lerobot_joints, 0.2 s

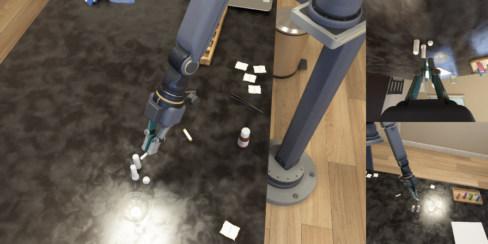R joints 9 55 11 94 -5 2 -12, 679 8 106, 49 10 -87, -20 98 0, 5. Camera 844 403 764, -33 -50 -80, -83 55 -1
{"j1.pos": 9.4, "j2.pos": 55.4, "j3.pos": 10.6, "j4.pos": 93.9, "j5.pos": -4.7, "j6.pos": 2.3, "j7.pos": -12.5, "grip.pos": 5}

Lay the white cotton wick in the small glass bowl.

{"j1.pos": 1.2, "j2.pos": 56.8, "j3.pos": 5.7, "j4.pos": 81.3, "j5.pos": -1.7, "j6.pos": 17.0, "j7.pos": -7.6, "grip.pos": 4}
